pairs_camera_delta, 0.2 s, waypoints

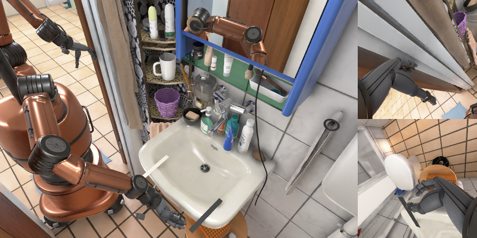R 13 378 844, 92 27 -28, 1 71 70, 28, tips 12 19 105, 20 60 105, 5 60 106, -8 33 56. L -454 -278 1137, 0 71 71, -72 50 -49, 81, tips 13 10 103, 18 -89 104, 3 -89 105, -11 -90 102. Camera 1680, 0 -71 -71

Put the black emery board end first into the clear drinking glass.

R: position x=+10 y=+4 z=-4 rotation rx=+0.0 ry=-0.6 rz=+0.0 grip=-11 thumb thumb_x=+0 thumb_y=+5 thumb_z=+0 index index_x=+0 index_y=-4 index_z=+0 middle middle_x=+0 middle_y=-5 middle_z=+0 ring ring_x=+0 ring_y=+0 ring_z=-1 | L: position x=+1 y=+1 z=+0
